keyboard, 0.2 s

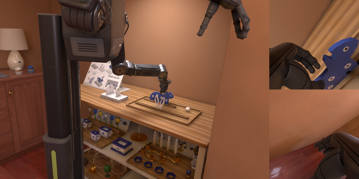R 221 2 535, 0 100 0, 99 0 -12, 81, tips 13 -10 103, 18 89 104, 3 90 105, -11 90 102, -24 88 86. L 222 433 1384, -20 97 14, -59 -1 -81, 22, tips 12 -22 104, 20 -57 105, 5 -56 105, -8 -34 56, -18 -33 50. Base. Camera 532, 1 29 96, 100 -5 0

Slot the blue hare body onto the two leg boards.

L> a3 f16 w2 x7 thumb 0 -4 0 index 0 5 0 middle 0 5 0
